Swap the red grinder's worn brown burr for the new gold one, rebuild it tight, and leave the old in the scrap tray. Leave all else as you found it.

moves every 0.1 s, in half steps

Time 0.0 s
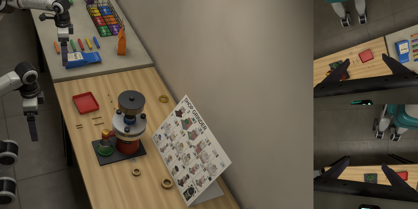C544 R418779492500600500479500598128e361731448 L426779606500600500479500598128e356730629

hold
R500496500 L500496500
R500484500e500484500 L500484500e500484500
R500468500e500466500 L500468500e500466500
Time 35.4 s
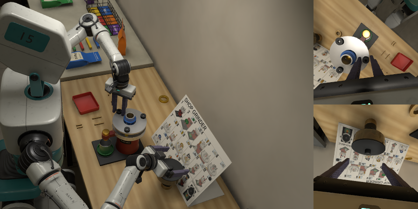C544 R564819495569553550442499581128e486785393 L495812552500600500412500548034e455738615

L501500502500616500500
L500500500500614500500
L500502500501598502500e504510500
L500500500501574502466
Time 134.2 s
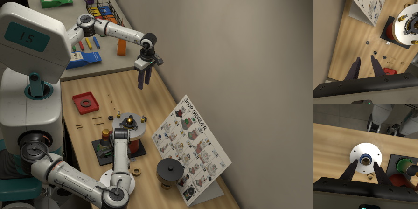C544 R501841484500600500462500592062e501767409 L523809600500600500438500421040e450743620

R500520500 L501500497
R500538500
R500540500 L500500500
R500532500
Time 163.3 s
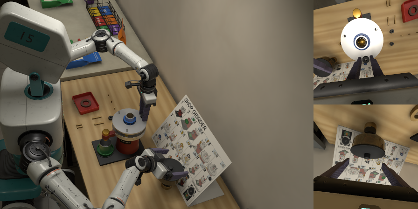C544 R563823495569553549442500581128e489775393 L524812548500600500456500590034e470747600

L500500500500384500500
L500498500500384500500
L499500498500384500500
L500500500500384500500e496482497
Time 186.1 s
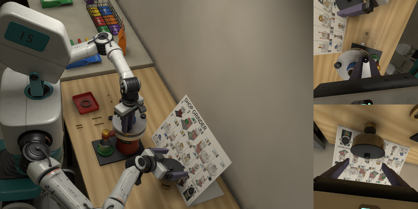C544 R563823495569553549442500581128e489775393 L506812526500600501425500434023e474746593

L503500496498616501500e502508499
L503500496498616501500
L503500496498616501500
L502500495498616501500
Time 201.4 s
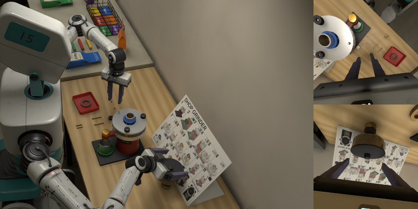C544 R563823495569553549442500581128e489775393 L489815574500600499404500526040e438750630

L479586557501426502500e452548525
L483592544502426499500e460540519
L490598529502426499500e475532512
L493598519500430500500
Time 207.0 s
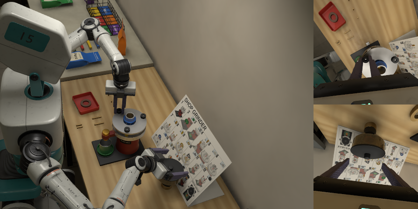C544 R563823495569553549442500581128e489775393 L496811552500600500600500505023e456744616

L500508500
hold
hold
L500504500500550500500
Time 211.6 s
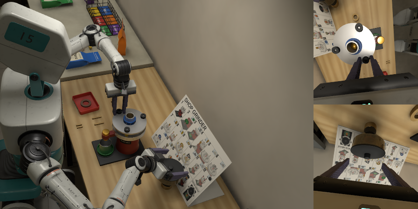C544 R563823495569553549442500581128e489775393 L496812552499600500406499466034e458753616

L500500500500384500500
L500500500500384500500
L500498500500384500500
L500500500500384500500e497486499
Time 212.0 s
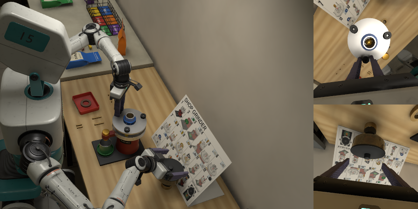C544 R563823495569553549442500581128e489775393 L496812552500600499478499402034e457751617

L500500500500384500500
L500500500503384501500
L500500500501384502500
L500500500500386500500e496484500
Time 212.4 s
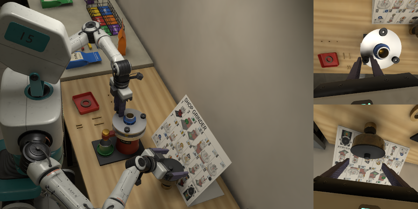C544 R563823495569553549442500581128e489775393 L496812552499600500562500421034e457748616

L500498500500402500500
L500500500500424500466
L500500500500458500500
hold
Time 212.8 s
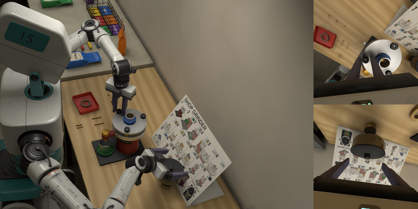C544 R563823495569553549442500581128e489775393 L496812552500600499590500457034e456746616

hold
L500500500500500500500
hold
L500500500500508500500
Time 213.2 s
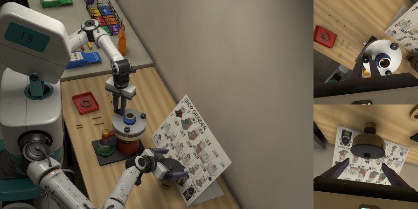C544 R563823495569553549442500581128e489775393 L495812552500600499590500457023e456746616

L500500500500550500500
L500500500500592500500
L500500500500612500500
L500500500500616500500
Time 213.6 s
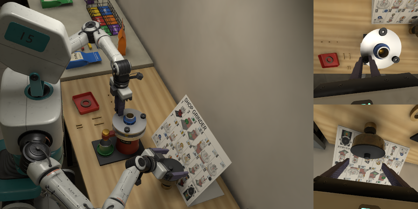C544 R563823495569553549442500581128e489775393 L495812552499600500542500409023e457748616

L500500500500616500500e501508502
L500500500500616500500
L500500500500616500500
L500500500498614501500
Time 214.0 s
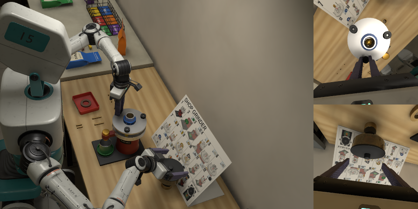C544 R563823495569553549442500581128e489775393 L495812552499600500466500406023e458751616

L499500498498614501500e502506499
L499500498498616501500
L499500498498616501500
L499500498498616501500
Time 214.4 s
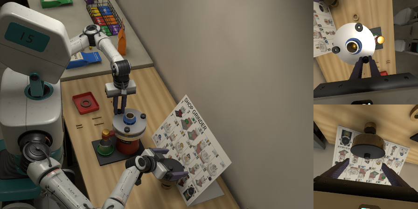C544 R563823495569553549442500581128e489775393 L495812552500600501403500476023e458753616

L499500498498616501500
L499500498498616501500e500504500
L499500498498616501500
L499500498498616501500
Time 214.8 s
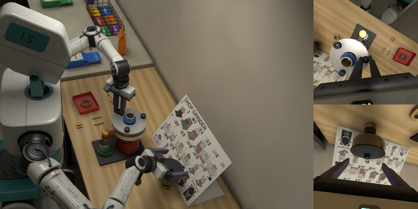C544 R563823495569553549442500581128e489776393 L496812552500600500420500560023e458754616

L499500498499616503500
L499500498499616503500
L499500498499616503500
L499500498499612503500e502502499
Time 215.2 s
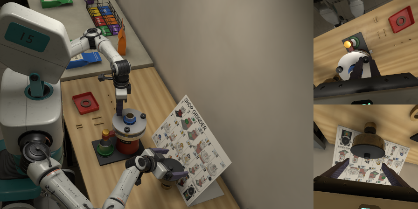C544 R563823495569553549442500581128e489775393 L496812552500600500496500600023e459757616

L499500498499596503500
L499500498500576500511
L499500498500544500500
L499500498501518502500
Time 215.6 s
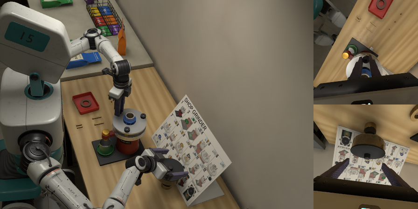C544 R563823495569553549442500581128e489775393 L495812552500600500542500591033e459758616

hold
hold
L501500502
hold
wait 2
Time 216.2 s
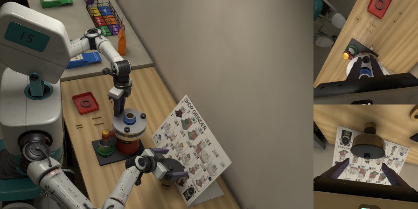C544 R563823495569553549442500581128e489775393 L495812552499600500543500590034e459758616

L500500500500450500500
L500500500500400500500
L500500500500386500500
L500500500500384500500e496486502
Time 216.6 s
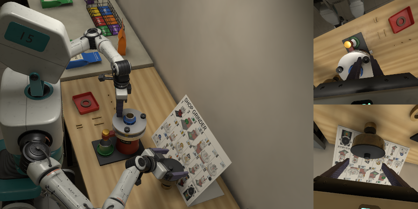C544 R563823495569553549442500581128e489775393 L496812552499600500485500599034e459757616

L500500500500384500500
L500500500500384500500
L500500500500384500500
L500500500500384500500
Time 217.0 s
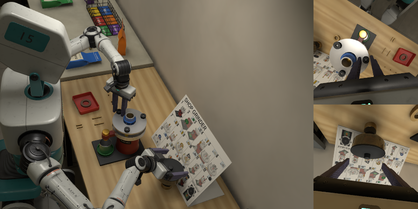C544 R563823495569553549442500581128e489775393 L496812552499600500409500541034e458755616

L500500500500384500500
L498500501500384500500e495484503
L498500501500384500500
L500500500500384500500
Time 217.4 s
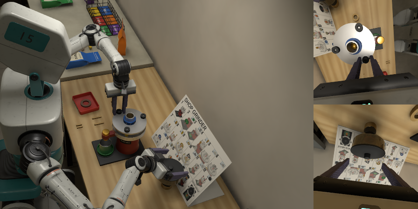C544 R563823495569553549442500581128e489775393 L495812552500600500411500455034e458752617

L500500500500384500500
L502500499500384500500
L500500500500384500500
L500500500501384502500e499486498
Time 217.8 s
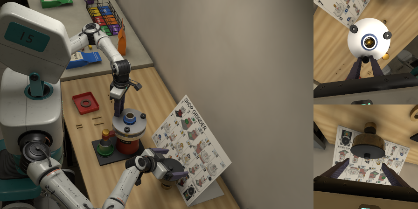C544 R563823495569553549442500581128e489775393 L495812552500600499478499402034e457751617

L500500500501384502500
L500500500502384499500
L500500500502384499500
L500500500500388500500
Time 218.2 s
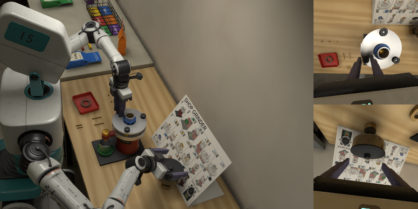C544 R563823495569553549442500581128e489775393 L495812552500600500562500421034e457748616

L500500500500404500500e496484500
L500500500500424500466
L499500498500456500500
L500500500
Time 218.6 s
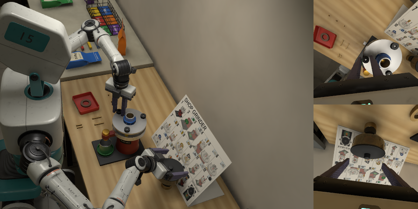C544 R563823495569553549442500581128e489775393 L495812552500600500591500458023e456746616

hold
hold
hold
L500500500500508500500
L500500500500550500500
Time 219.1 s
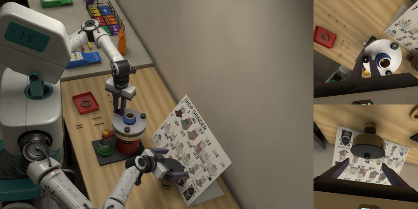C544 R563823495569553549442500581128e489775393 L495812552500600500590500457023e456746616

L500500500500594500500
L500500500500612500500
L500500500500614500500
L500500500500614500500
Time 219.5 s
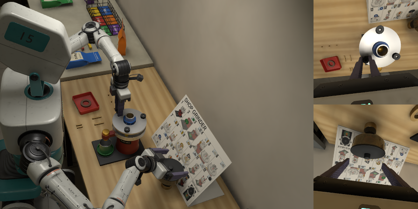C544 R563823495569553549442500581128e489775393 L495812552500600500532500405023e457749616

L502500499500616500500e502504499
L502500499500616500500
L502500499498616501500
L502500499498616501500
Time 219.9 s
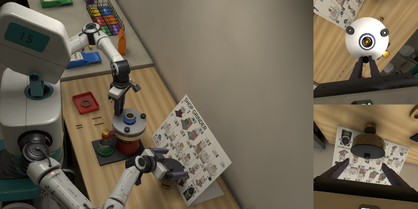C544 R563823495569553549442500581128e489775393 L495812552500600500447500415023e457751616

L501500497498616501500
L501500497498616501500
L501500497498616501500e502506499
L501500497498616501500
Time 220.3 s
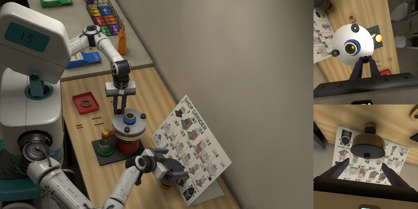C544 R563823495569553549442500581128e489775393 L495812552500600500401500487023e458754616

L499500498498616501500
L499500498498616501500
L499500498498616501500
L499500498498616501500e500502500
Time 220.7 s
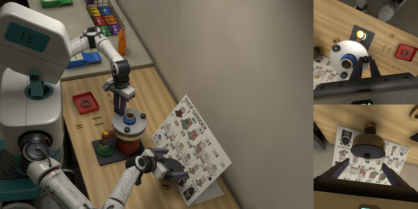C544 R563823495569553549442500581128e489775393 L496812552500600500427500569023e458756616

L499500498498616501500
L499500498498616501500
L499500498498612501500
L497500499500596500500
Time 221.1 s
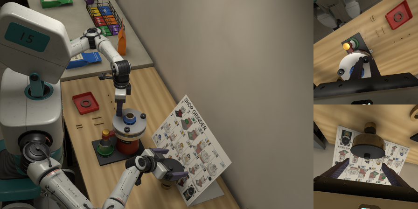C544 R563823495569553549442500581128e489775393 L496812552500600500506500600023e459757616

L497500499500576500511
L497500499501544502500
L497500499501518502500
hold
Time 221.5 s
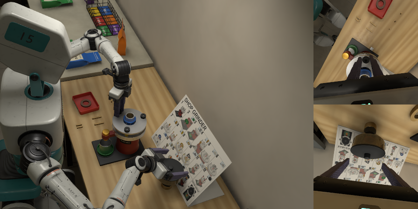C544 R563823495569553549442500581128e489775393 L495813552499600500543500590034e459758616

hold
hold
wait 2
L501500502500450500500
L501500502500402500500e496486502
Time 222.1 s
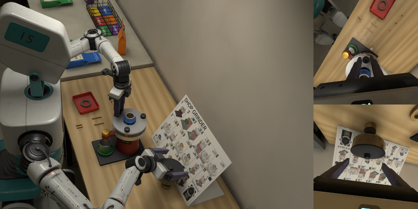C544 R563823495569553549442500581128e489775393 L495813552499600500528500596034e459758616

L500500500500386500500
L500498500500384500500
L500500500500384500500
L500500500500384500500
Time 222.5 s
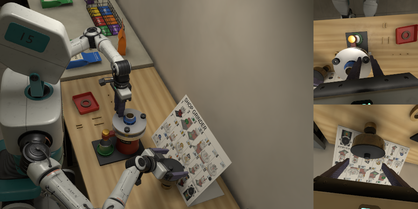C544 R563823495569553549442500581128e489776393 L495812552499600500444500583034e458756616

L500500500500384500500
L500500500500384500500
L500500500500384500500e499486498
L500500500500384500500
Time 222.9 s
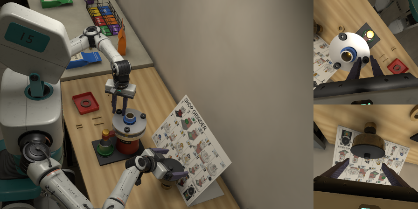C544 R563823495569553549442500581128e489775393 L495812552499600500402500520034e458754616

L500500500500384500500
L500500500500384500500
L500500500500384500500
L500500500501384502500e499486498
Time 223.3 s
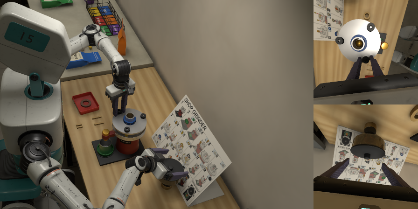C544 R563823495569553549442500581128e489775393 L496812552500600500430500429034e458753617

L500500500501384502500
L501500497502384499500
L499500498502384499500
L500498500500384500500
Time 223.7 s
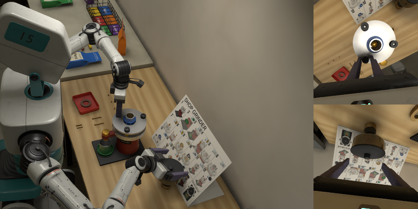C544 R563823495569553549442500581128e489775393 L495812552499600500511500401034e458750616

L501500502500384500500e496484500
L501502502500386500500
L500500500500402500500
L498500501500424500466
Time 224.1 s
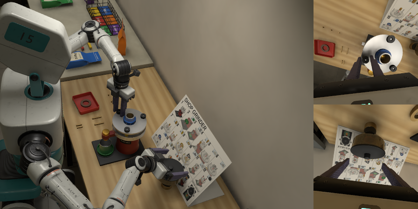C544 R563823495569553549442500581128e489775393 L496813552500600500576500435034e457747616

L500500500500458500500
hold
hold
L500498500500508500500
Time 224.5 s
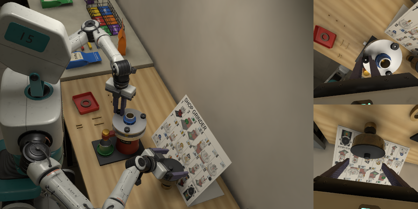C544 R563823495569553549442500581128e489775393 L495813552500600499590500457023e456747616

L500500500500548500500
L500500500500594500500
L500500500500612500500
L500500500500616500500e502504499
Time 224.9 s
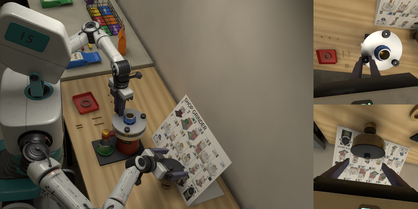C544 R563823495569553549442500581128e489775393 L495813552500600500561500421023e457749616

L500500500500616500500
L500500500500616500500
L500500500500616500500
L499500498500616500500
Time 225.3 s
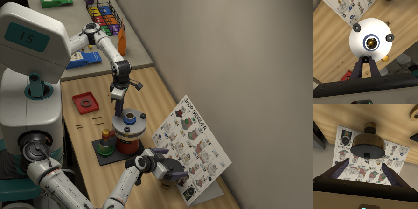C544 R563823495569553549442500581128e489775393 L495813552499600500466500406023e458751616

L499500498498616501500
L499500498498616501500e502506499
L499500498498616501500
L499500498498616501500
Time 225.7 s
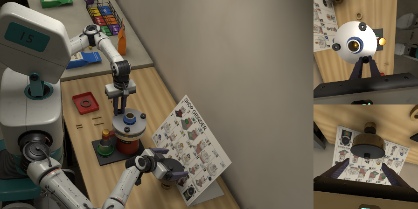C544 R563823495569553549442500581128e489775393 L495813552500600501410500456023e458753616

L499500498498616501500
L499500498498616501500
L499500498498616501500e500502500
L499500498498616501500
